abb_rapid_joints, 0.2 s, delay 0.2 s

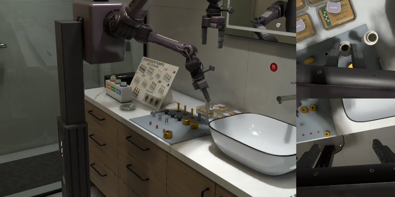R joints -22 139 31 103 -78 43 130, 460 -320 498, 0 0 -100, 0 -100 0, 110. L joints 72 -2 -95 52 -52 -24 -64, 617 -90 158, 40 -15 -91, -35 -94 0, 23. Torso joints 885. Base. Camera -519 -1685 746, 42 86 -29, 90 -44 0
T_ROB_R: MoveAbsJ [-21.7,138.7,30.9,102.5,-77.7,42.8,130.2], vmax, fine, tool0;
T_ROB_R: g_MoveTo 110.0;
T_ROB_L: MoveAbsJ [71.9,-2.2,-94.7,51.9,-52.3,-24.4,-64.2], vmax, fine, tool0;
T_ROB_L: g_MoveTo 22.9;
Set_torso [885.1];
Set_base [0.0,0.0,0.0];

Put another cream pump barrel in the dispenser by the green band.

T_ROB_R: MoveAbsJ [-21.7,138.7,31.0,102.6,-77.7,42.8,130.3], vmax, fine, tool0;
T_ROB_L: MoveAbsJ [76.2,3.8,-90.7,62.8,-60.1,-26.1,-59.0], vmax, fine, tool0;
T_ROB_L: g_MoveTo 18.1;
